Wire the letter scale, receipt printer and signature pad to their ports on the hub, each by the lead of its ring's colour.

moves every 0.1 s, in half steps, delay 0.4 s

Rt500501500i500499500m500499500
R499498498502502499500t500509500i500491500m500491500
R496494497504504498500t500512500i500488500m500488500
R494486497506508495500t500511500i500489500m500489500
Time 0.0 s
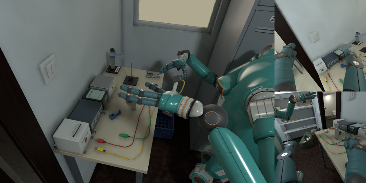C541 R559649466453506412413512547126t500425646i512574647m488574647e643671476 L505589357417507555553539575126t500575645i512426647m488426647e589620268

R490478494509514491500t500508499i500490499m500490499
R487470489511518487500t500507500i500489500m500489500
R485466488515522485500t500506500i500489500m500489500
R483462489517524485500t500506500i500488500m500488500
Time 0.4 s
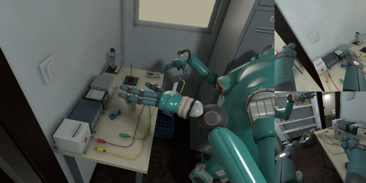C541 R559648466451509413414512549112t500435646i512564647m488564647e643672476 L505589357417507555553539575126t500575645i512426647m488426647e589620268

R484462486515524485500t500507500i500489500m500489500
R485464488514522488500t500507500i500489500m500489500
R486468490514520488500t500508500i500488500m500488500
R489476492511516490500t500509500i500488500m500488500
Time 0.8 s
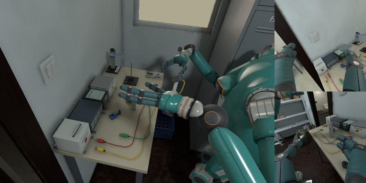C541 R555640463440524424425515565089t500444646i512550647m488550647e643671477 L505589357417507555553539575126t500575645i512426647m488426647e589620268

R493484495506510495500t500509500i500488500m500488500
R496494497503504496500t500509500i500488500m500488500
R499498498t500509500i500488500m500488500
Rt500512500i500488500m500488500
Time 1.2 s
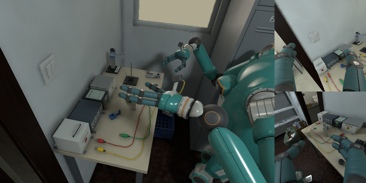C541 R552634461432536436436514576070t500451646i512539647m488539647e640668479 L505589357417507555553539575126t500575645i512426647m488426647e589620268

Rt500512500i500494500m500494500
Rt500512500i500495500m500495500
Rt500513500
Rt500506498i500494498m500494498
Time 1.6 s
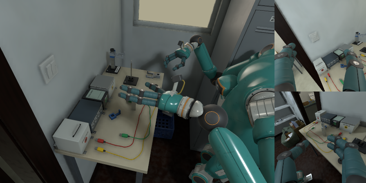C541 R551633461431539439439514578046t500462646i512525647m488525647e638667480 L505589357417507555553539575126t500575645i512426647m488426647e589620268

Rt500501500i500499500m500499500
Rt500504499i500497499m500497499 B502502504
Rt500516495i500490497m500490497 B507508515
Rt500503500i500501500m500501500 B514516530
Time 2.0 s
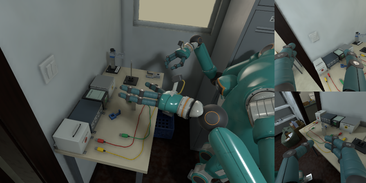C541 R551633461431539439439514578025t500476646i512519647m488519647e638667480 L505589357417507555553539575126t500575645i512426647m488426647e589620268

Rt500506498i500497499m500497499 B521523543
Rt500494503i500506502m500506502 B526528553
B529532560
B530534563
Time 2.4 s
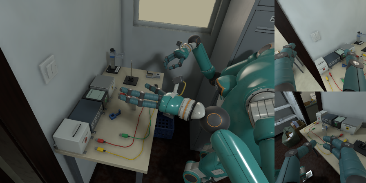C541 R547633458433539437436514576011t500485643i512513645m488513645e635667480 L505589352415507553551540576126t500575645i512426647m488426647e590620266

B529534562
B526531557
B522526548
R504498503 B517519537
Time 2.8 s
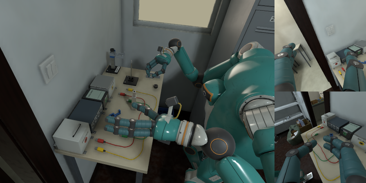C541 R521633436445539426425514564018t500482645i512517646m488517646e606667473 L496589325408507538538539584126t500575645i512426647m488426647e595620256

B510511522
B504504509
hold
hold
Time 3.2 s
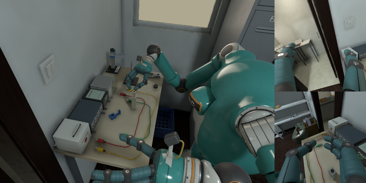C541 R499633410458539418415514551019t500481646i512518647m488518647e576667460 L493589296403507523524539589126t500575645i512426647m488426647e602620244

hold
hold
hold
hold
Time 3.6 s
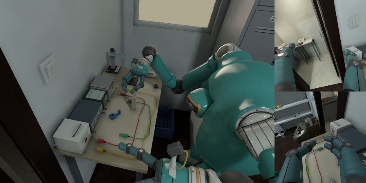C541 R497633406460539417414514549019t500481646i512518647m488518647e569667457 L494589292402507520521539589126t500575645i512426647m488426647e604620241

R501500502 Lt500499500i500501500m500501500
R499500507502504499500 L494508505499500498500t500491500i500509500m500509500
R498502513506508499500 L486516512t500488500i500512500m500512500
R497504524510514497500 L473530521499500494500t500489500i500511500m500511500
R497504538513520495500 L460544532497500490500t500491500i500511500m500511500
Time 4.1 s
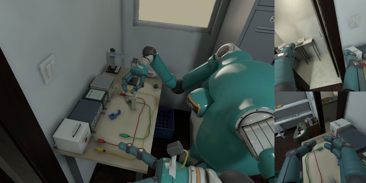C541 R497633406460539417414514549019t500481646i512518647m488518647e570667457 L493589292402507520521539589126t500575645i512426647m488426647e604620242

R494504546517526493500 L452556543497500490500t500493500i500511500m500511500
R494504548520528494500 L451562553498500488500t500494500i500511500m500511500e427476498
R495506550520528494500 L454564560498500483500t500494500i500511500m500511500
R495508550520528494500 L462564565496500479500t500494500i500511500m500511500
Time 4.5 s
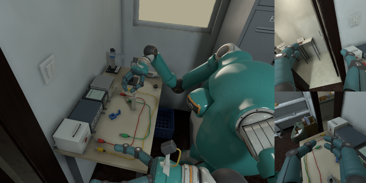C541 R496633409455543422417513554019t500481646i512518647m488518647e570666459 L490593294402509520522539589110t500564646i512437647m488437647e600620241

R494502546518526495500 L472556564495500482500t500493500i500511500m500511500
R495506543518526495500e501492511 L479558563495500482500t500492500i500511500m500511500e423414517
R494506537516522496500e503486519 L487550554495500482500t500491500i500512500m500512500e432402522
R496506527512516496500e505484527 L494538541496500484500t500491500i500512500m500512500e448438521
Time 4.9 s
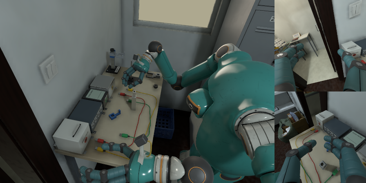C541 R495635420443555439431508572019t500481646i512518647m488518647e570665465 L479607305404519520526538589090t500556646i512449647m488449647e584615241

R497510524510514497500e505488527 L498534535497500486500t500491500i500512500m500512500e455502517
R498510522510514497500e501490524 L498532535498502488500t500491500i500513500m500513500e452548516
R495512525512516496500e503490523 L499538546497502486500t500489500i500513500m500513500e440572524
R493520538514522497500e507494519 L505550563496500479500t500488500i500506500m500506500
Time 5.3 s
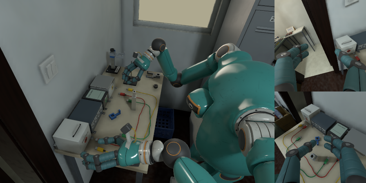C541 R493636430435563458445499584019t500481646i512518647m488518647e569662469 L474618319407532518530538587069t500548646i512462647m488462647e568598244

R491532548517528498500e515500515 L513558577493502474500t500487500i500506500m500506500
R490546550519530497500 L521562579492502472500t500487500
R490550546520530499500 L526560572492500472500t500496499i500505499m500505499
R491560539520530499500 L532566567494500471500t500487495i500512496m500512496e436540567
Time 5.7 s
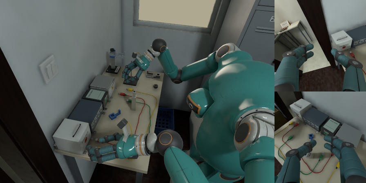C541 R492639436433568471455494589019t500481646i512518647m488518647e570659475 L474626327411541518534536587043t500537646i512476647m488476647e556605248

R492568524515526499500 L533562559494500476500t500496500i500500499m500500499e450532560
R497578506512518501500 L531554551495500478500i500498501m500498501
R498572496509512500500 L527544540495500482500t500502502i500494502m500494502
R499552494504508500500 L520530526498500488500
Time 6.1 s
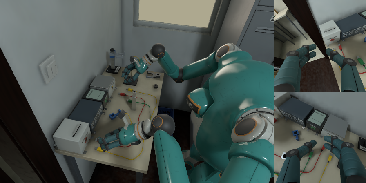C541 R490650448430572499478480596020t500481646i512518647m488518647e575661477 L479642345423562515542532585023t500523646i512483647m488483647e535622266

R500530496503504501500 L510516515499500494500
hold
R500502500
L500500500
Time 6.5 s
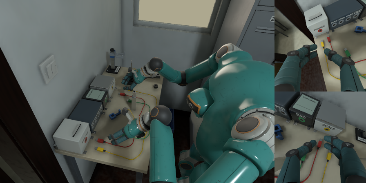C541 R489664450431571513490472596020t500481646i512518647m488518647e580666475 L485652354432572513546529584018t500519646i512483646m488483646e529628274

hold
R500502500
R497510504
R494522510
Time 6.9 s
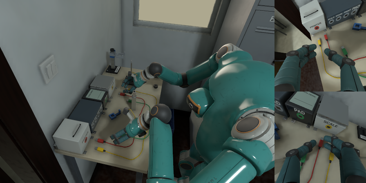C541 R489667449431571516492471595020t500481646i512518647m488518647e582667474 L487655356434574512547528584020t500519646i512482647m488482647e528629277

R490534516500502500500
R490540519e515504508
R493540513
R498536505
R500528500
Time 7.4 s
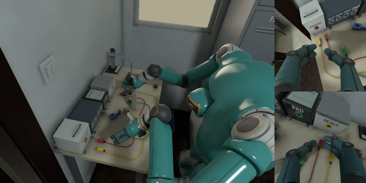C541 R488671451431571516492471595020t500481646i512518647m488518647e583668474 L487655356434574512547528584020t500519646i512482647m488482647e528629277

R500520500
R500516500
R500510500
hold
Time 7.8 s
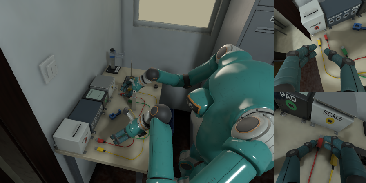C541 R486679453431571516493471596020t500481646i512518647m488518647e586670475 L487655356434574512547528584020t500519646i512482647m488482647e528629277

R501508502
hold
Rt500497501
R501506502t500503501i500495500m500495500
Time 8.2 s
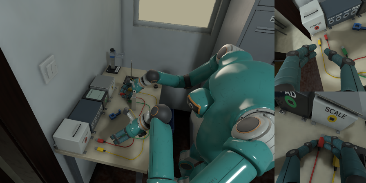C541 R486681453431571516493471596018t500483645i512518647m488518647e588670474 L487655356434574512547528584020t500519646i512482647m488482647e528629277

R499502503
R500500504501500497500t500504501i500495500m500495500
R500498504t500505500i500495500m500494500
Rt500500499i500495500m500499500
Ri500495500
Rt500499500i500494500
